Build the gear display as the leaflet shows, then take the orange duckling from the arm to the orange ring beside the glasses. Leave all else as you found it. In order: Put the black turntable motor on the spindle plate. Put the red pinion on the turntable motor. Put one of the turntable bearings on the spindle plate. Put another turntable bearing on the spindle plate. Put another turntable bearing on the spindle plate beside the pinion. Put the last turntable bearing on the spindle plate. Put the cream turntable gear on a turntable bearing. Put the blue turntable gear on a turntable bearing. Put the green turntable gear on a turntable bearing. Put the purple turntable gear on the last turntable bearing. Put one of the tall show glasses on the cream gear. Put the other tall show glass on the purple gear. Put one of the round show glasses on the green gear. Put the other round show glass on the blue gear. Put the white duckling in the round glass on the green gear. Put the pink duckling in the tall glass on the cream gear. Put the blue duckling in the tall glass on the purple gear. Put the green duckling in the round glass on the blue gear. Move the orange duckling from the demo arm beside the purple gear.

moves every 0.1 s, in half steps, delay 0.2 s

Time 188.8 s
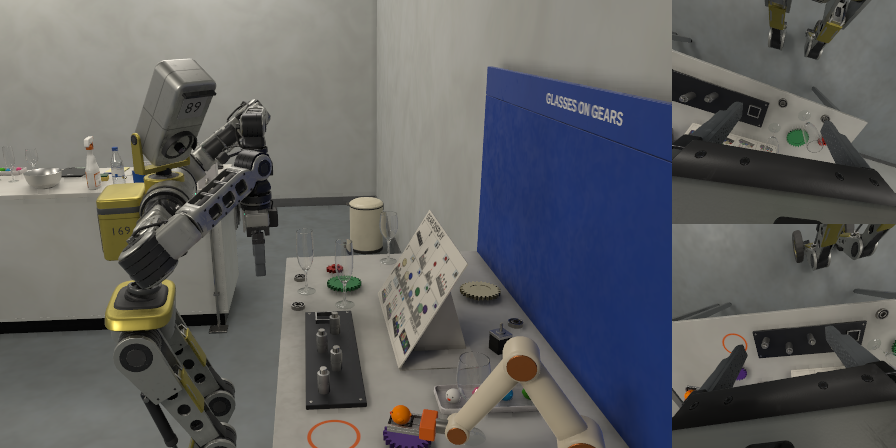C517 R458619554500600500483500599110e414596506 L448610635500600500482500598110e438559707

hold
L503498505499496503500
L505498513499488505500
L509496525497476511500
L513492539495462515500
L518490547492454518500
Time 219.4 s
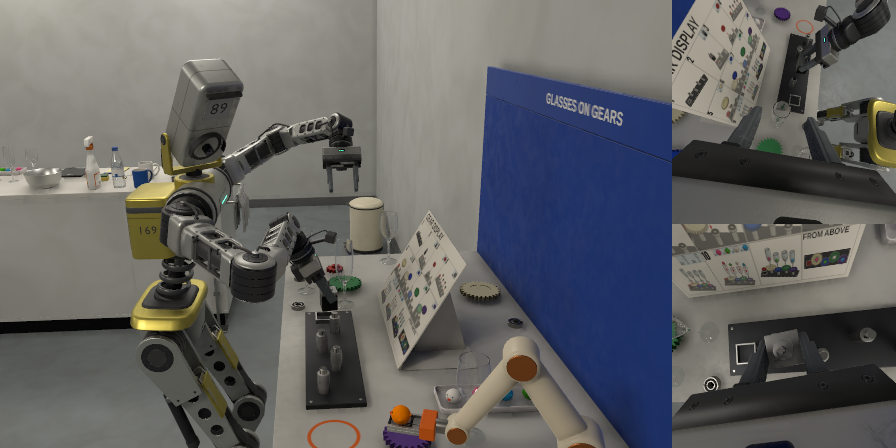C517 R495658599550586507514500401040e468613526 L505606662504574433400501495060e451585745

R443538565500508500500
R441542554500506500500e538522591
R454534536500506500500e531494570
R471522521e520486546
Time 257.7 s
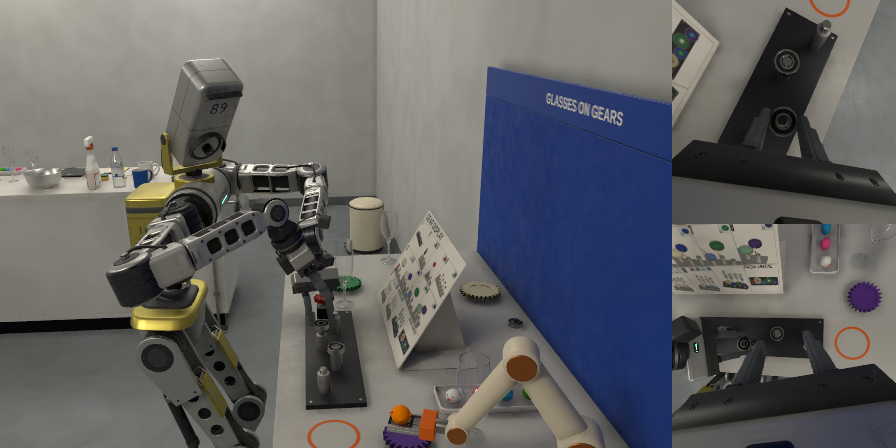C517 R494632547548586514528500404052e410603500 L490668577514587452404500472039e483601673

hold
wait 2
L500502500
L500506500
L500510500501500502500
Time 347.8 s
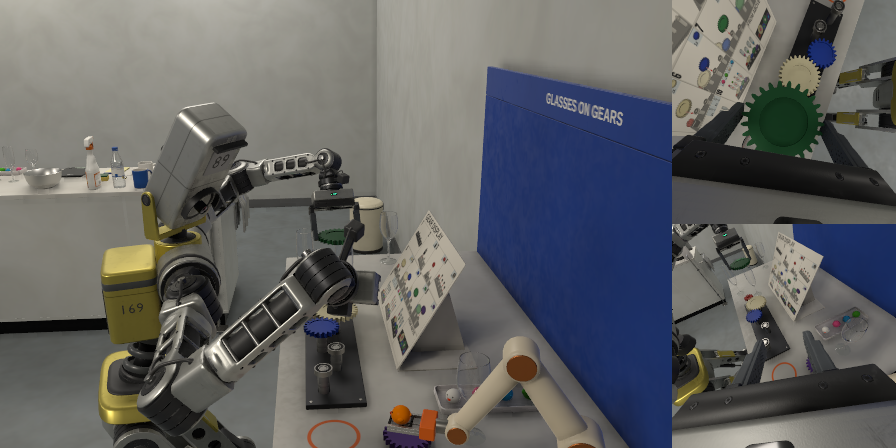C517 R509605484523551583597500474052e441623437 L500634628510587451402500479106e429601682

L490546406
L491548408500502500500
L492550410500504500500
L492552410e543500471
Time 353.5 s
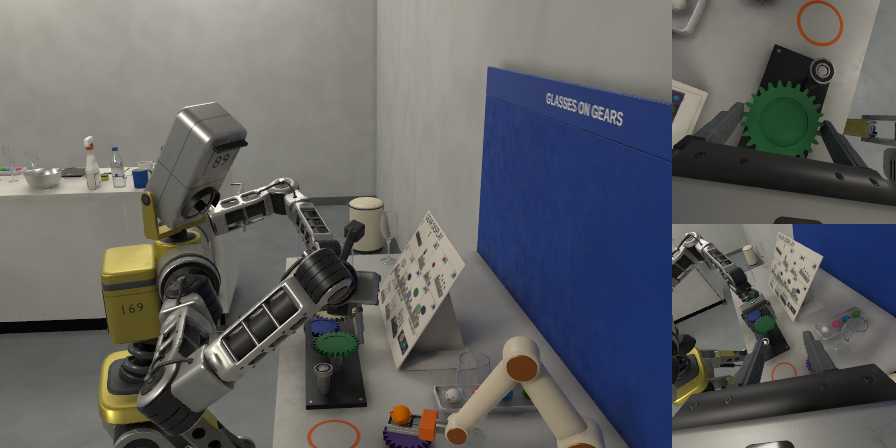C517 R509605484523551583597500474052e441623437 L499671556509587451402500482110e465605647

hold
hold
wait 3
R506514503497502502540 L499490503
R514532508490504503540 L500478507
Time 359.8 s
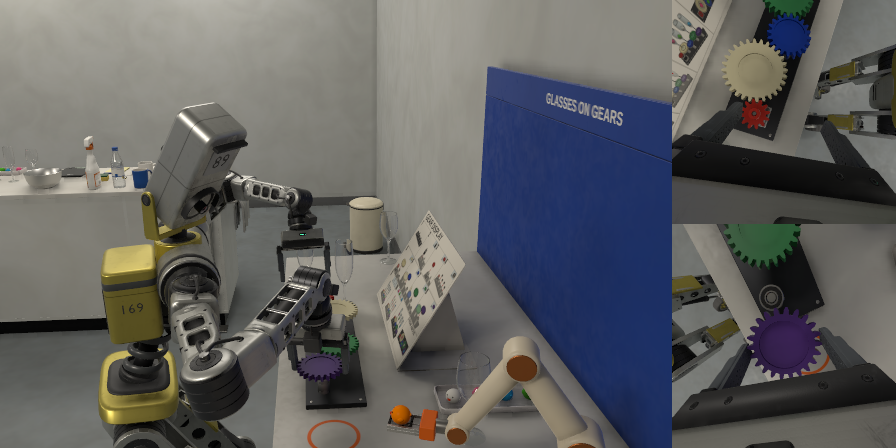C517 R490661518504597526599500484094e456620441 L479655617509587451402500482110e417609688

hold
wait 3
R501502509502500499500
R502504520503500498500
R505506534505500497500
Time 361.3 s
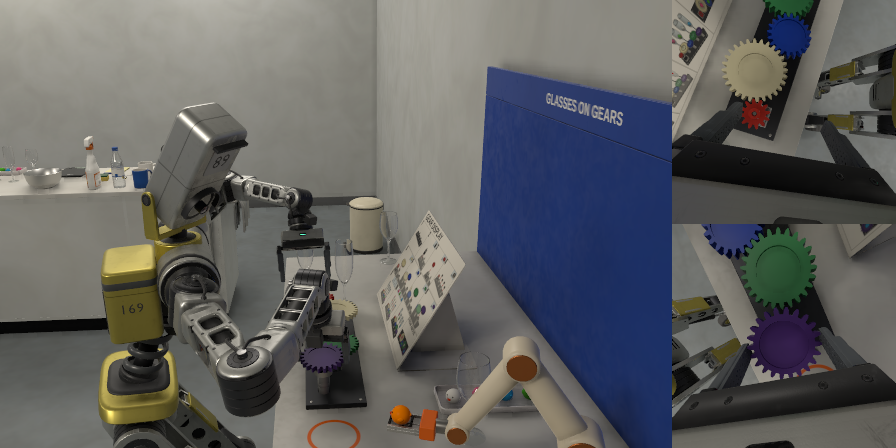C517 R492666534507593535599499483094e467622446 L479655617509587451402500482110e417609688

R500500500
hold
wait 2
R500502500501500502500
R500506500
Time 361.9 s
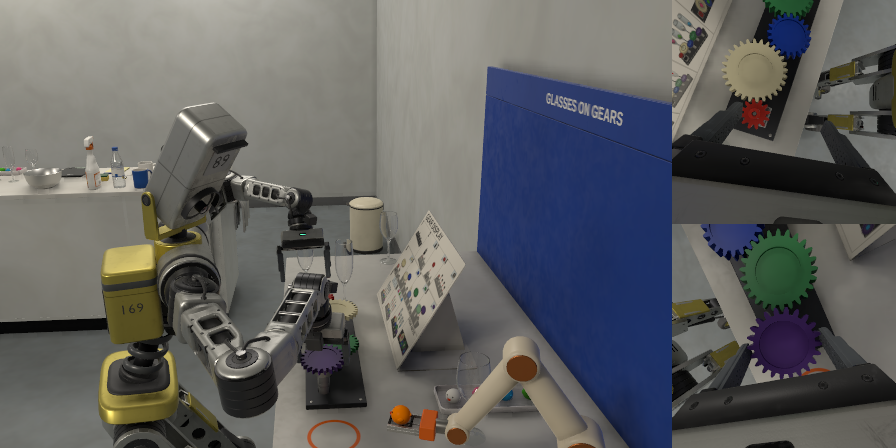C517 R492667534508593536599498483094e466622445 L479655617509587451402500482110e417609688

R499506498
R499506498
R498506501
R498506501
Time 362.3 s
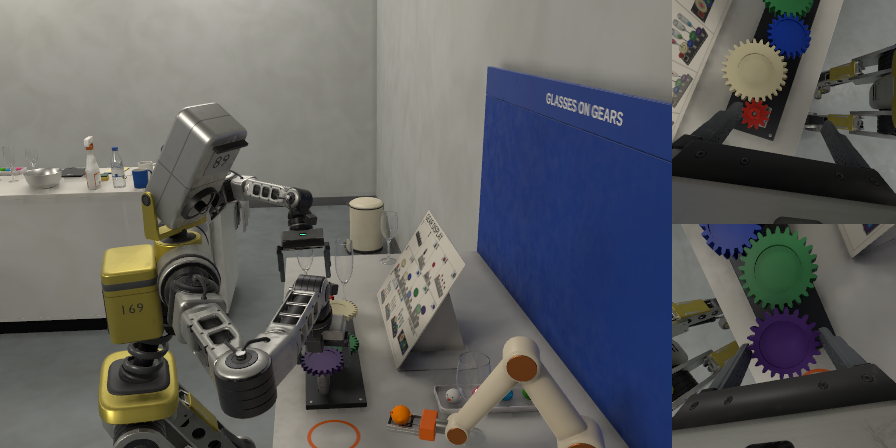C517 R492668534507593537599499483094e466622445 L479655617509587451402500482110e417609688

R501504502
R502502503
R501500506
R501500506
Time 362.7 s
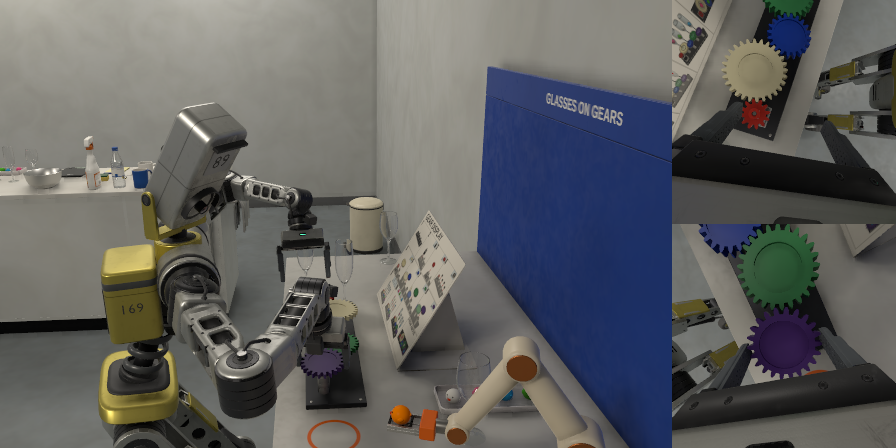C517 R492669534507593537599499483094e467622445 L479655617509587451402500482110e417609688

R502500503496502500500
R502500503490502503500
R501500502489500504500
R501502502489500501500
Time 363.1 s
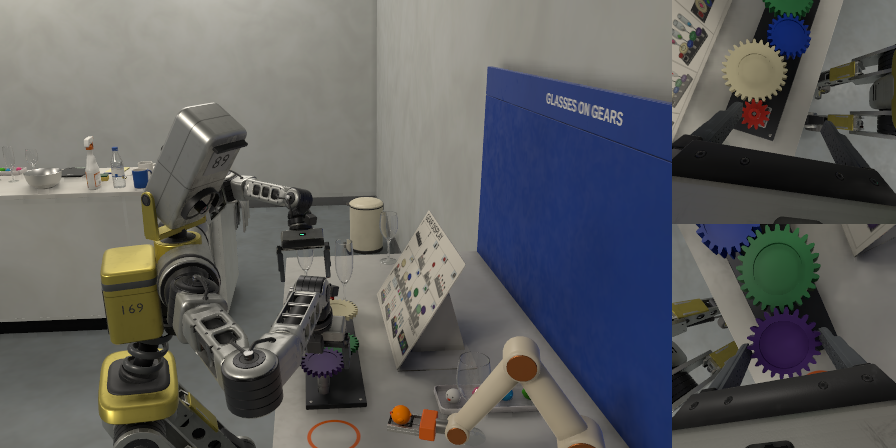C517 R492669535506594533598500482094e470623448 L479655617509587451402500482110e417609688

R503502501491500501500
R500504500494500501500
R500506500
R500508500
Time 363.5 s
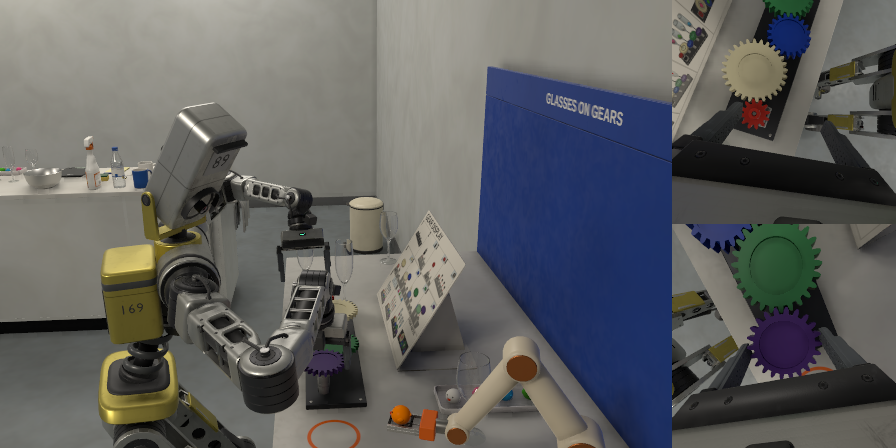C517 R492670535505596526598500482094e475624450 L479655617509587451402500482110e417609688

R499508498
R499506498
R500504500
hold
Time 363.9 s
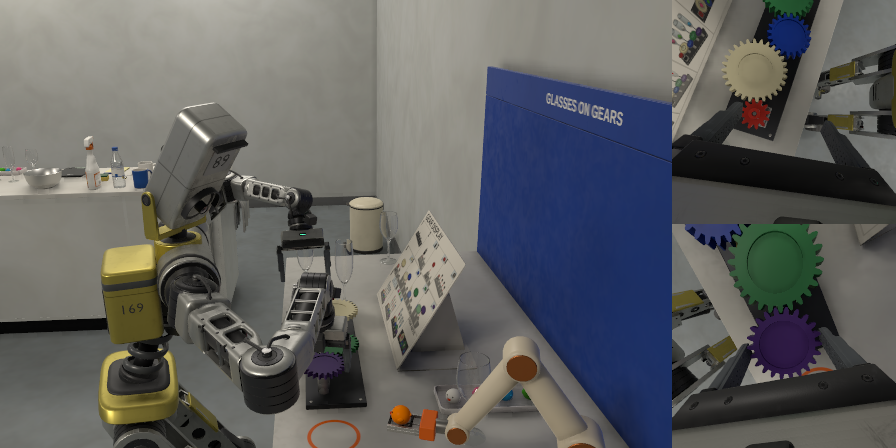C517 R492671535505596526598500482094e474624450 L479655617509587451402500482110e417609688

hold
R500500500
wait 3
R500500500500500500514
hold
hold
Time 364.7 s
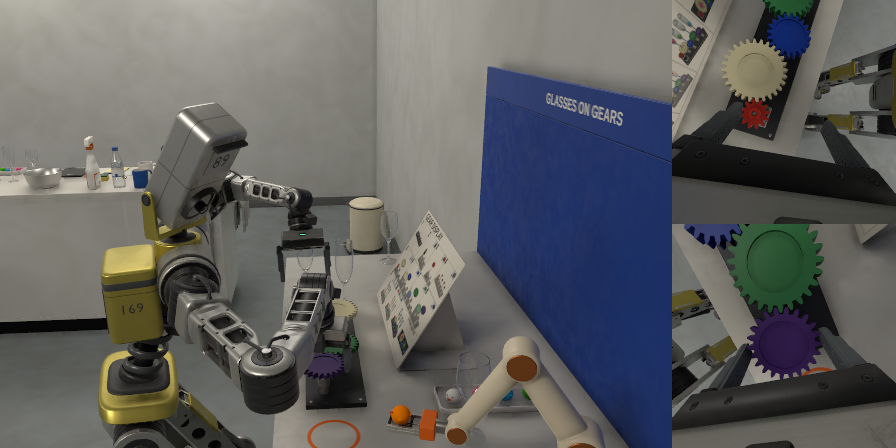C517 R492671535505596526598500482096e475624450 L479655617509587451402500482110e417609688

hold
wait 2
R500494500 L507488508500500500466
R499484498498500501500 L514474517
R500470493 L529454530500502500500
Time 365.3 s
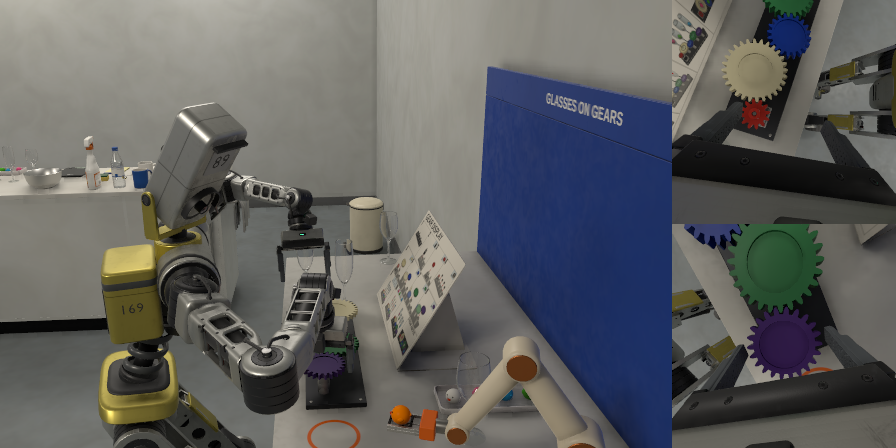C517 R492671535505596526598500482108e475624450 L480654618509587451402500482101e417608688

R501458486 L540438542
R501450478 L545432550
R502450471 L547434558
R501462474 L551446565
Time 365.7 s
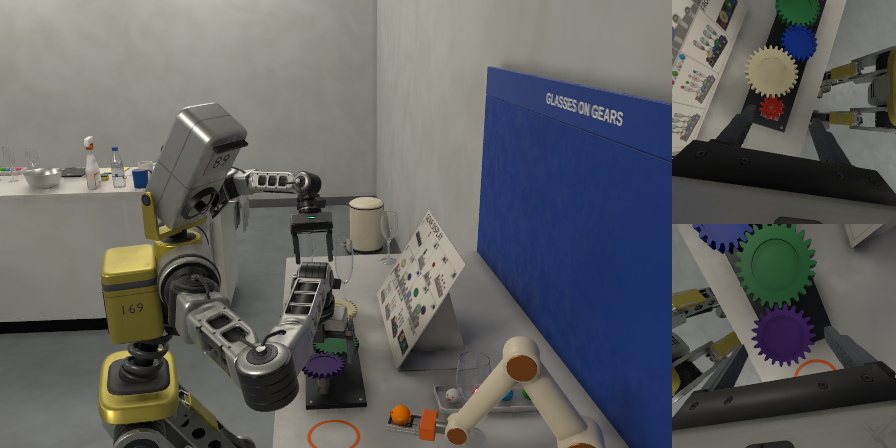C517 R493662532505597525598500482108e473622449 L488642626508587451401500483076e420605687

R501476481 L551462572e523482487
R501488490 L551480577
L545496575
L536506558
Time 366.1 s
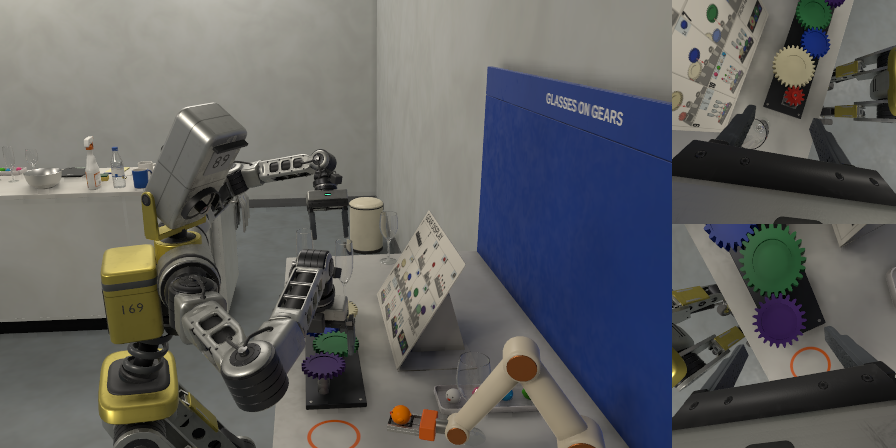C517 R493656527505597525598500482108e469620447 L499633642508586450401500483076e425602684

L525508539
L511504519502498499500
hold
hold
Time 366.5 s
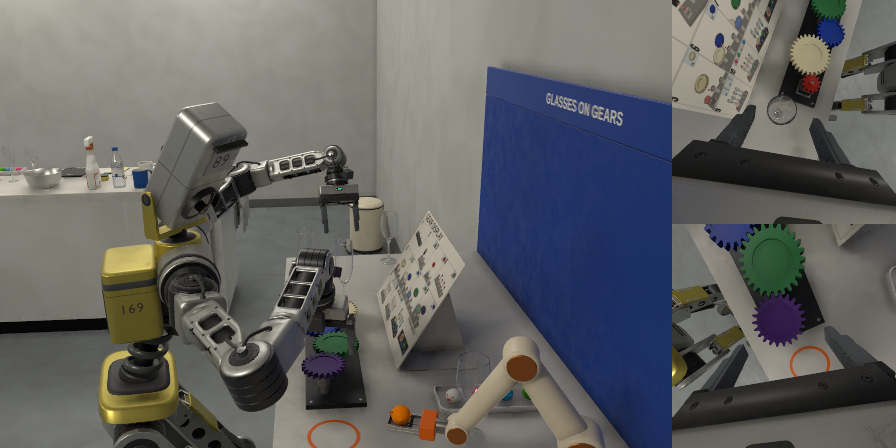C517 R493656527504597525598500482108e469620447 L504634651508587451401500483076e429603683

hold
hold
L501510497
L502524492
L503542485
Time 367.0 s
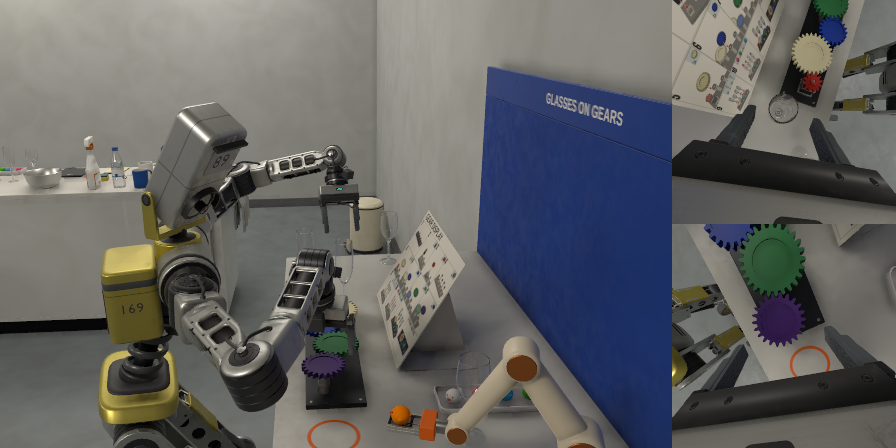C517 R493656527504597525598500482108e469620447 L504634651509587451402500482076e429603683

L503554482
L503554482498500501500
L503550485
L503542489
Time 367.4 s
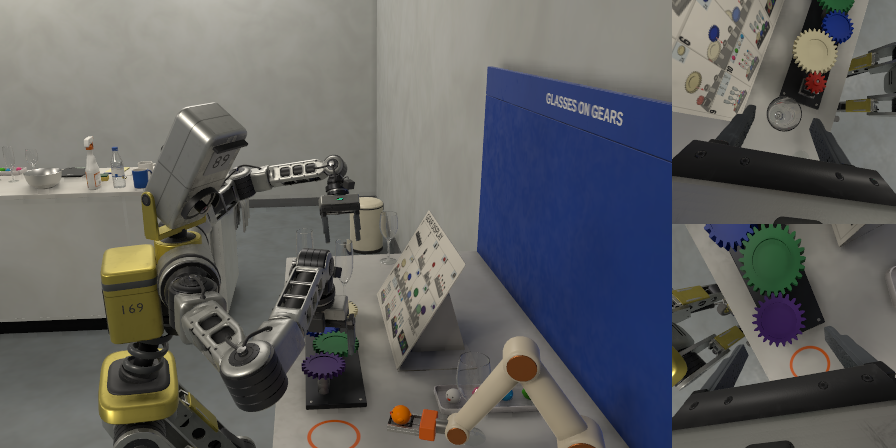C517 R493656527504597525598500482108e469620447 L505643648509587451402500482076e429607684

L500534493
L501524497
L500514500
L500506500
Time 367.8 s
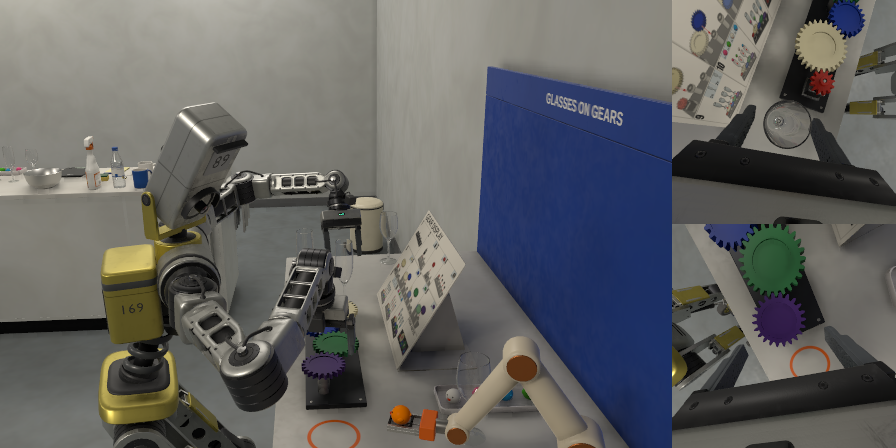C517 R493656527504597525598500482108e469620447 L505652646509586450402500482076e429610684

hold
L500500500500500500497
hold
L500500500500500500497
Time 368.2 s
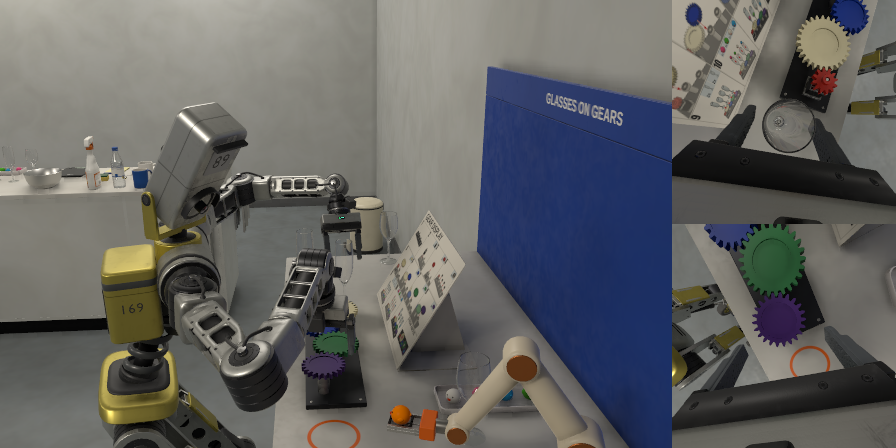C517 R493656527504597525598500482108e469620447 L505653646509586450402500482076e429611684

hold
L500500500500500500497
hold
L500500500500500500497
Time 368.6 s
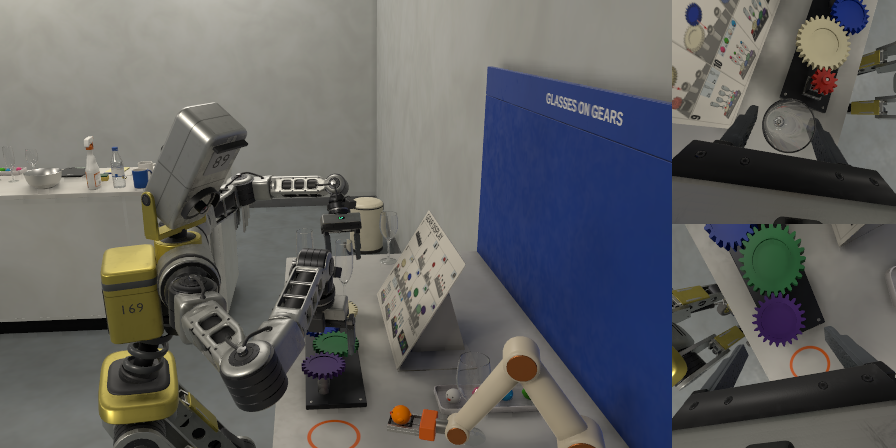C517 R493656527504597525598500482108e469620447 L505653646509586450402500482067e429611684

hold
L500500500500500500497
hold
L500500500500500500497
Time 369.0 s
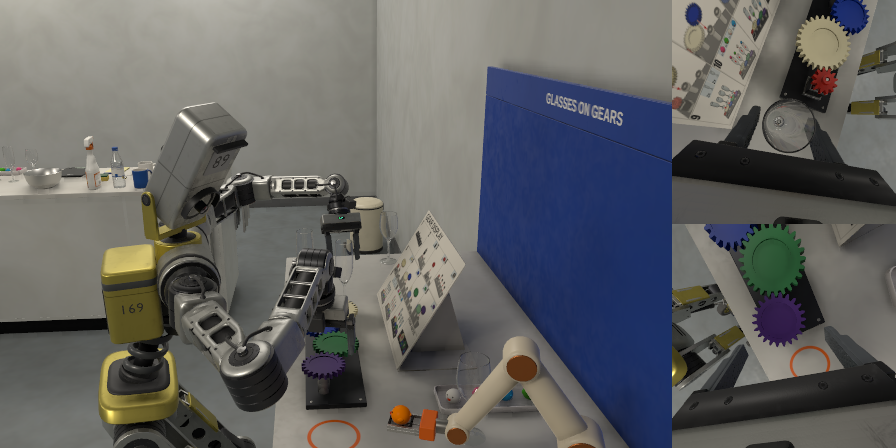C517 R493656527504597525598500482108e469620447 L505653646509586450402500482061e429611684

hold
L500500500500500500497
hold
L500500500500500500497
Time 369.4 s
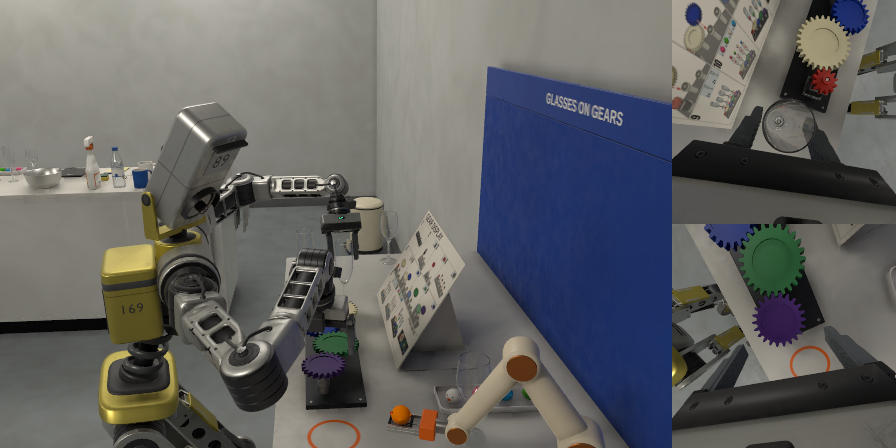C517 R493656527504597525598500482108e469620447 L505653646509586450402500482055e429611684

hold
L500500500500500500497
hold
L500500500500500500497
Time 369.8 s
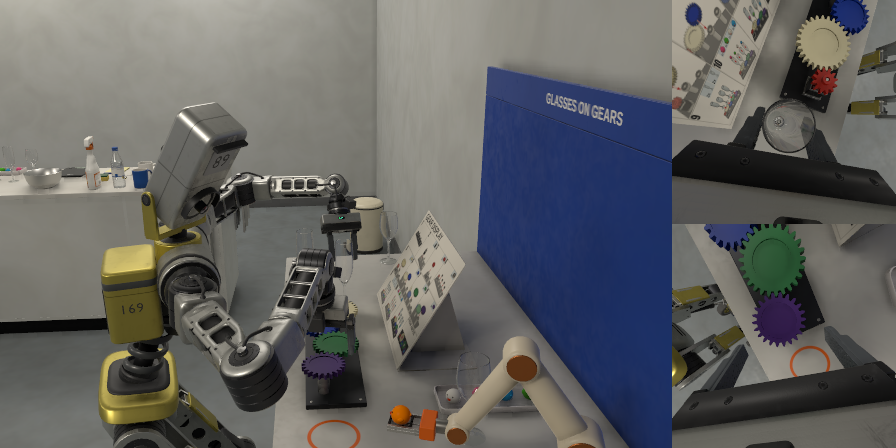C517 R493656527504597525598500482108e469620447 L505653646509586450402500482050e429611684

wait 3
L500490500
R500498500 L499478498
L501460490502500499500e501476495
L504448479
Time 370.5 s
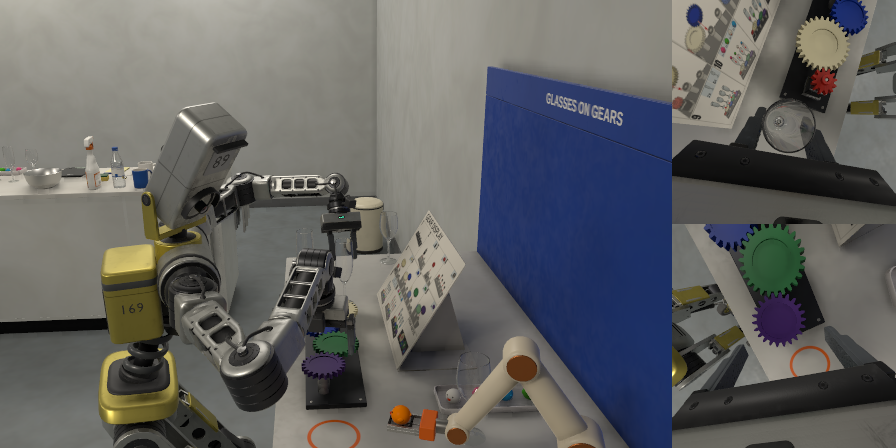C517 R493656527504597525598500482108e469620447 L505651646509586450402500482049e429610684

L505438460
L508436445
L507438436
L506442430
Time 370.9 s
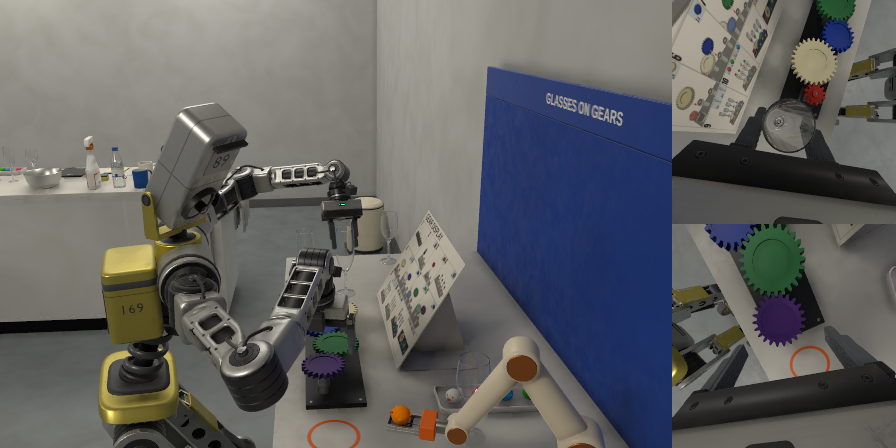C517 R493656527504597525598500482108e469620447 L506638638509587451402500482049e432604681

L500452424
L493464419
L484482415499498498500e510478485
L476496414e506478487
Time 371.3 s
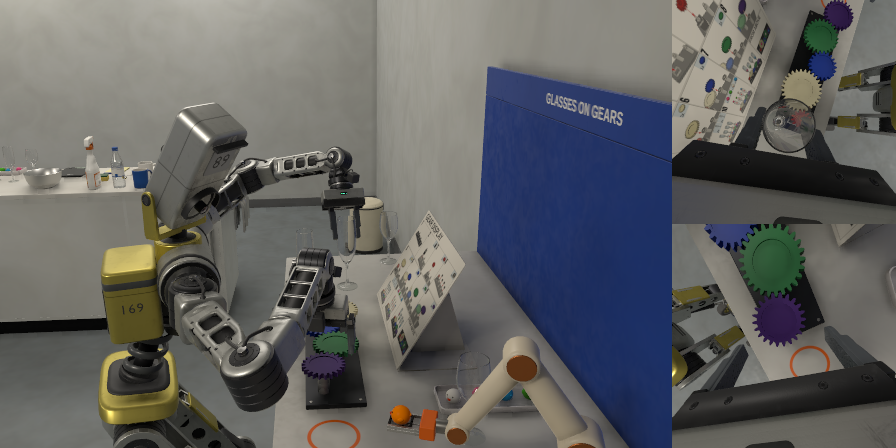C517 R493656527504597525598500482108e469620447 L506628621509587451402500482049e437598676

L472506419e507486489
R500500500 L472510426e509490488
L477510444e508494491
L484508463e506496494
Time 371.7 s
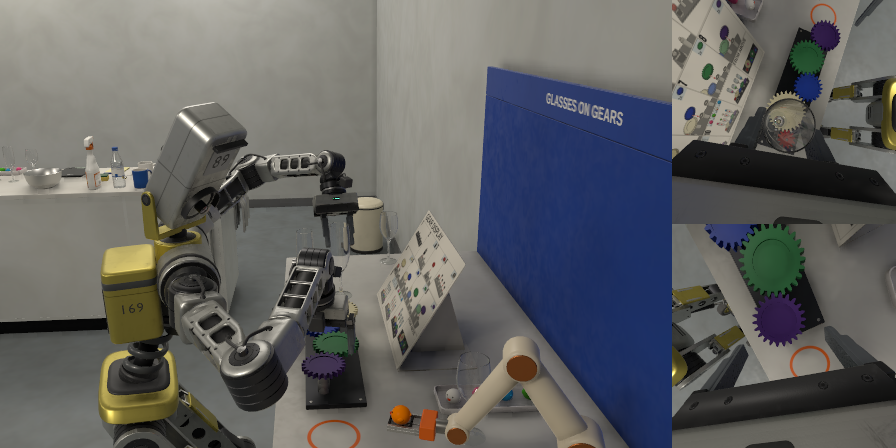C517 R493656527504597525598500482108e469620447 L501629603510587451402501481049e439594673

L493504483e502496496
hold
hold
hold
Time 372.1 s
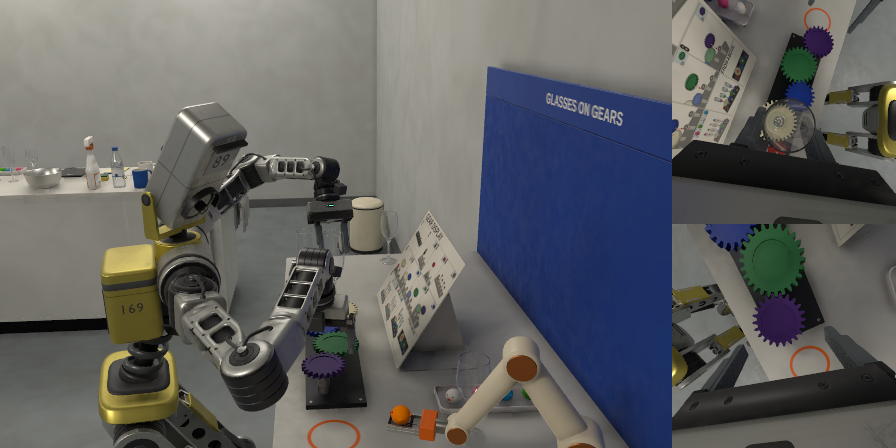C517 R493656527504597525598500482108e469620447 L499630598510587451402501481049e440593672

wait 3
L498500501
L495504503
L495506503
L495508503
L497510502
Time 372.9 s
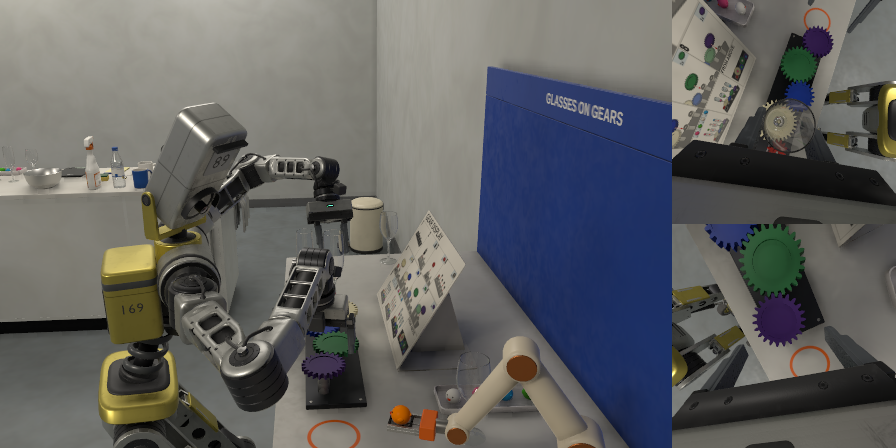C517 R493656527504597525598500482108e469620447 L498631599510587451402501481049e439594673

L498510501
L500510500
L500510500
L500508500
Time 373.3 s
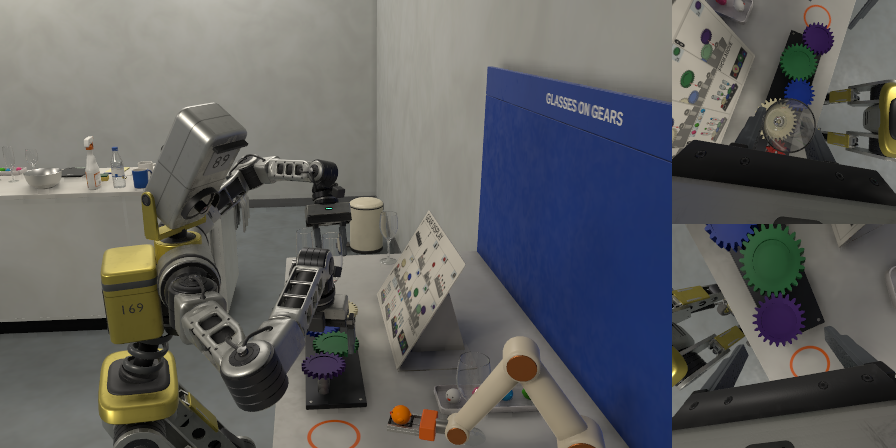C517 R493656527504597525598500482108e469620447 L498633599510587451402501481049e439595674

hold
hold
L500500500
hold
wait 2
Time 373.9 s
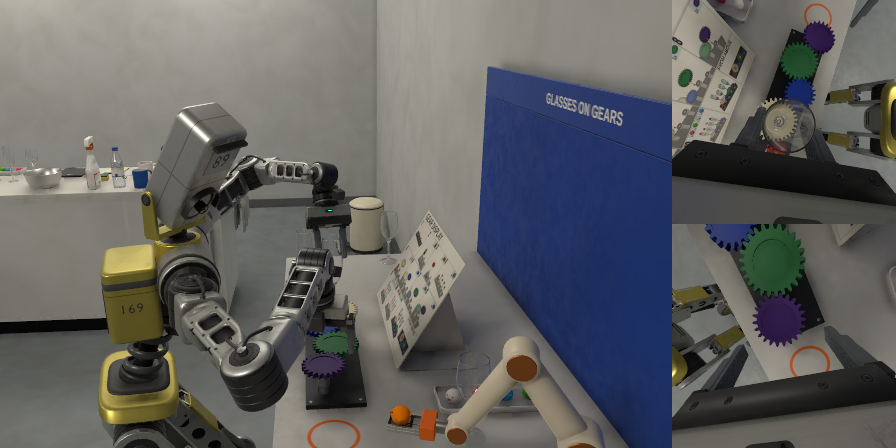C517 R493656527504597525598500482108e469620447 L498634599510587451402501481049e439595674

L500500500500500500517
hold
hold
hold
hold
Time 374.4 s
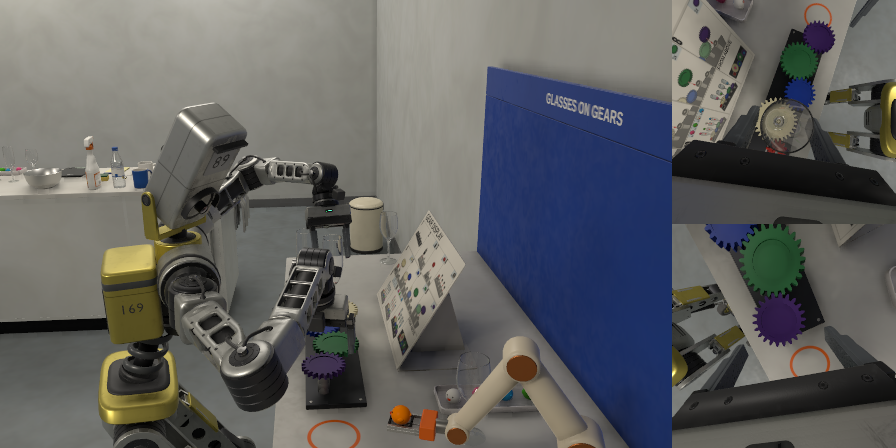C517 R493656527504597525598500482108e469620447 L498634599510587451402501481066e439595674

hold
R516500496 L500492500
R534500487 L499480503
R559500478 L498464508
R580500470 L497450515
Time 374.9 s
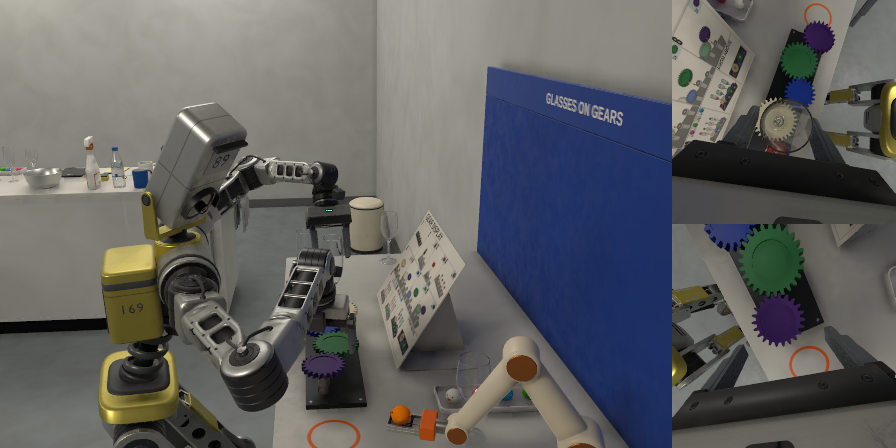C517 R495656527504597525598500482108e469620447 L497632599510587451402501481066e439594674

R592500468 L498444520
R597500465 L495450528499500503500
R596500466 L486466545499496503500
R588500468500500500500 L480486562500494500510
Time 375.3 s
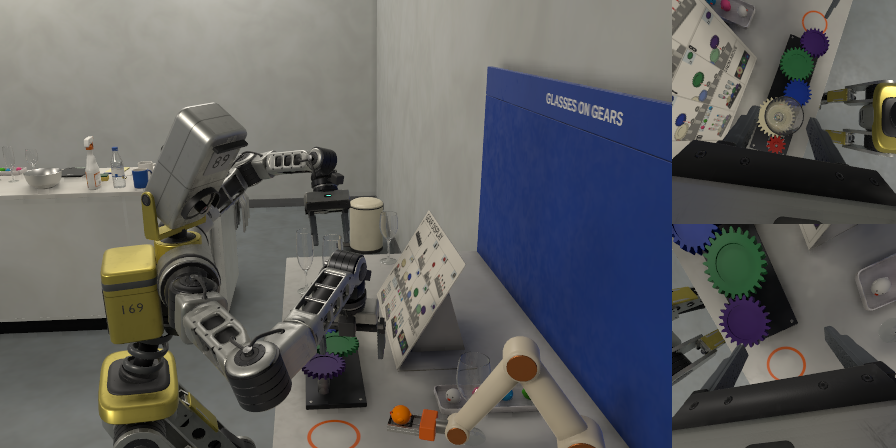C517 R513656520504597525598501482108e473622449 L497622603510587451402500481066e437592674

R565500477 L476506578500492500500e446516538
R542500485 L475518588500490500500e438522540
R521500493 L472522592500488500500e437530539
L470522593500488500500e437532534
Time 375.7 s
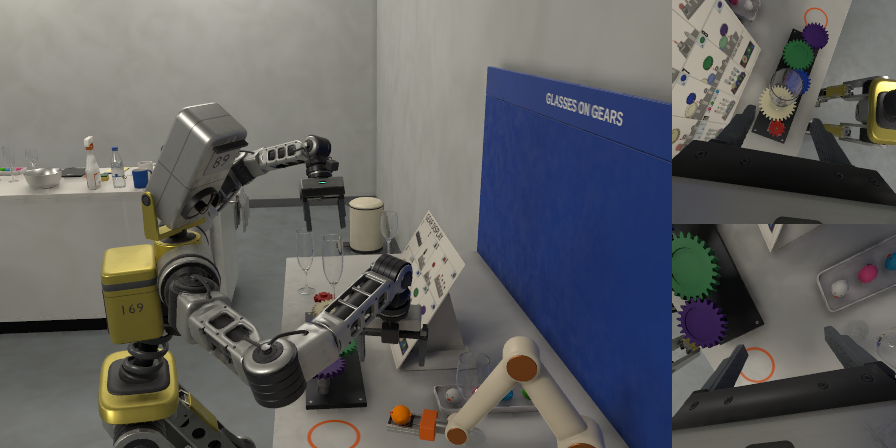C517 R530656514503597526598501483108e478622453 L492620618512586451403500476076e425595682

L470524593501488502500e438530529
L472524592501490502500
L472522592502490499500
L472522592502488499500
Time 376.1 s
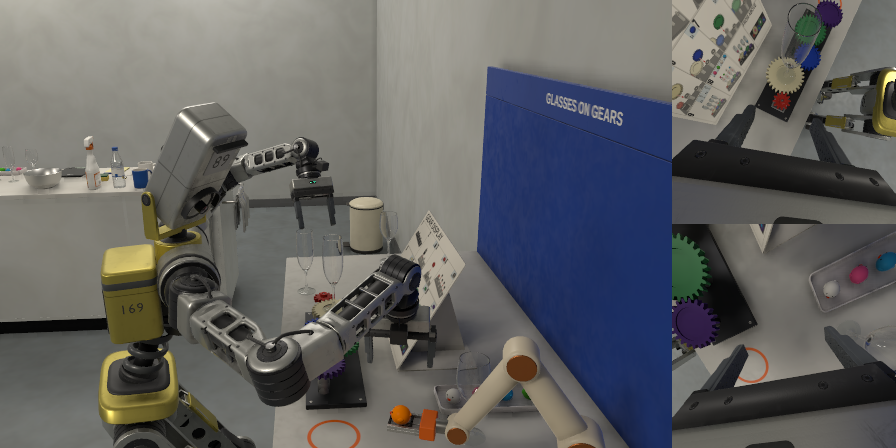C517 R531656513504597525598501482108e478622453 L486625638516586452405500467076e412602688

L472522592501488502500
L472522592501490502500
L473522589500490500500
L475520581500490500500
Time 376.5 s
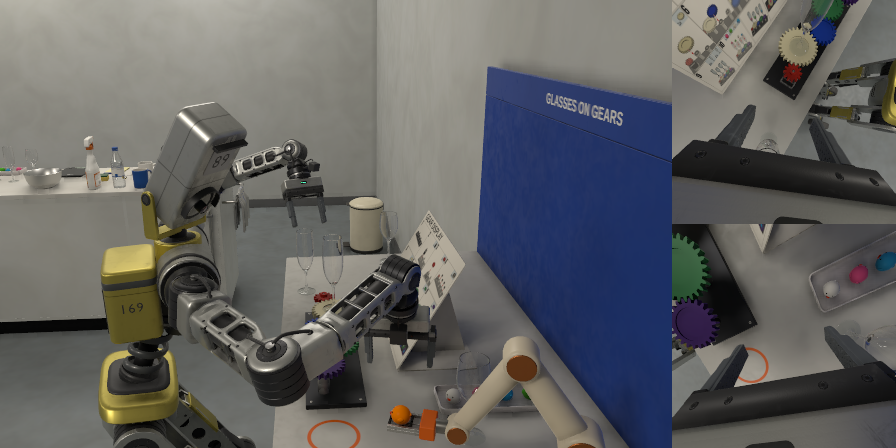C517 R531656513504597525598501482108e478622453 L480630659520586454409500459076e400609691

L482516561501492502500
L488510539501494502500
L495506519
hold
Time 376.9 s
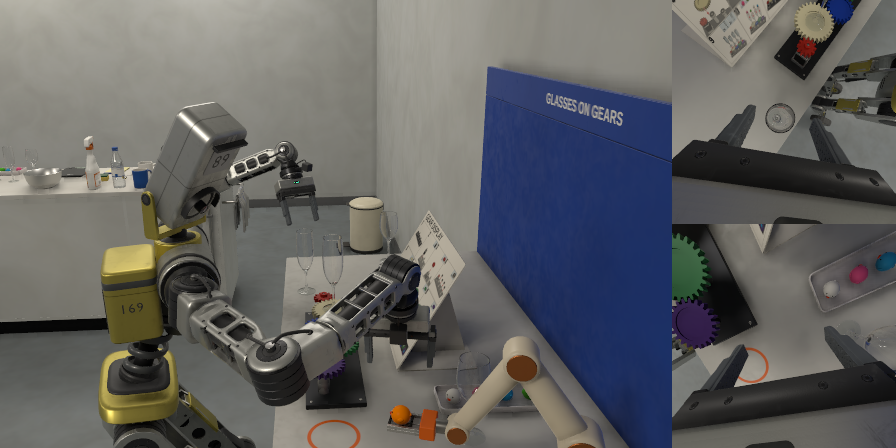C517 R531656514504597525598501482108e478622453 L475634674523586455411499454076e395612691

hold
hold
hold
L502508496
L504522491
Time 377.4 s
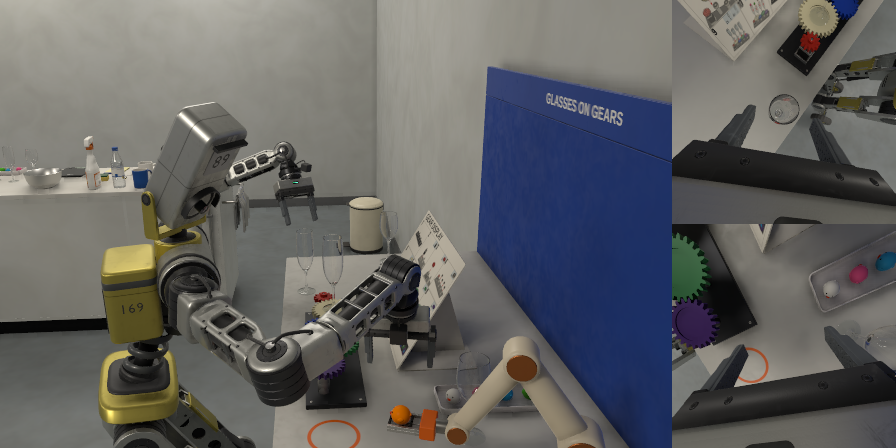C517 R531656513504597525598501482108e478622453 L474634676523587456412499453076e395612691

L506540487
L507552484501500497500
L507554484
L506550487
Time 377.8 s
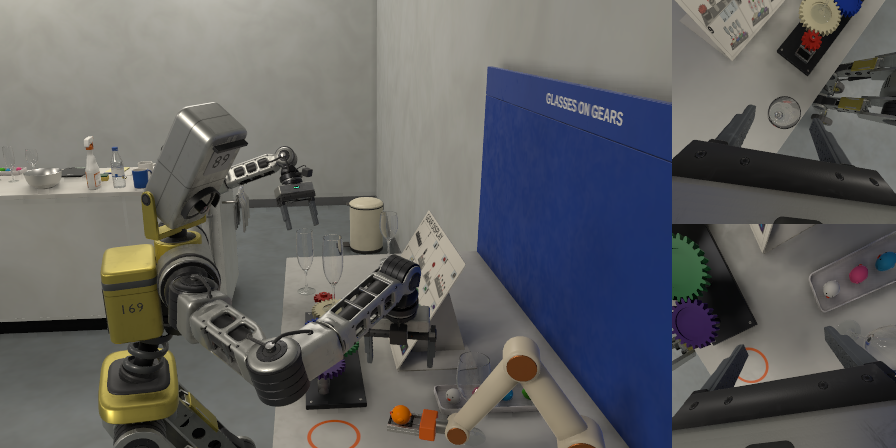C517 R531656513504597525598501482108e478622453 L475640673523587456412500453076e394614691

L504540491
L502530496
L502520499
L502514499
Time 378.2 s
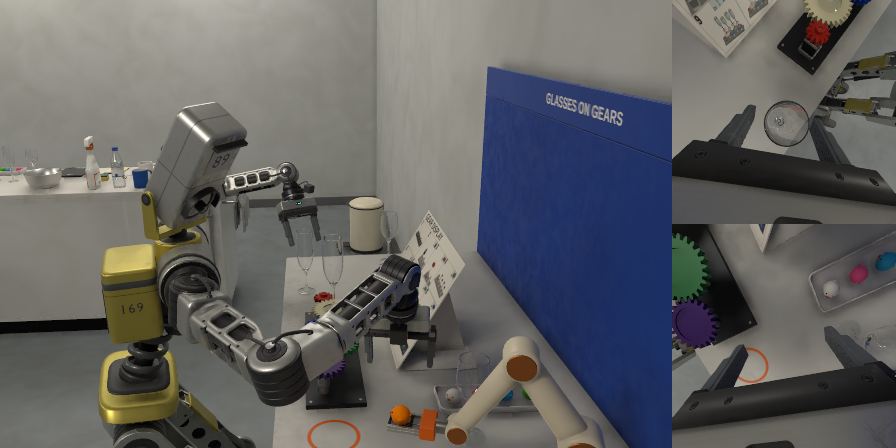C517 R531656513504597525598501482108e478622453 L477650671524587456412501453076e393616691

hold
hold
L500500500500500500497
hold
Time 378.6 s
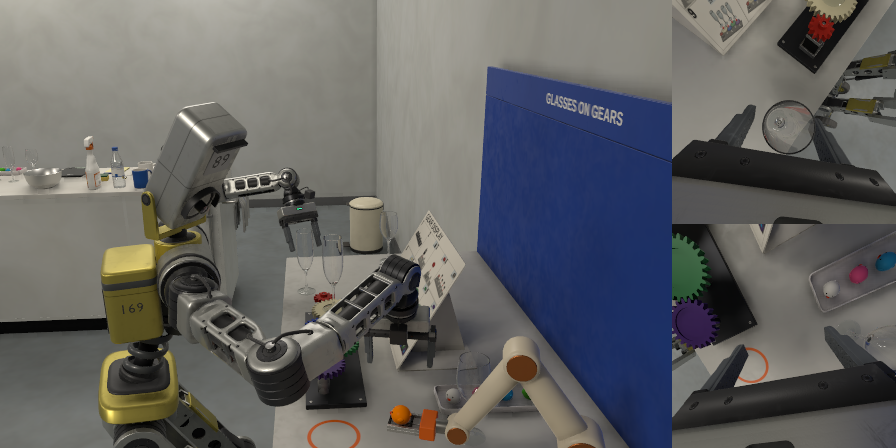C517 R531656513504597525598501482108e478622453 L477653671524587456412501453076e392617691

hold
L500500500500500500497
hold
L500500500500500500497
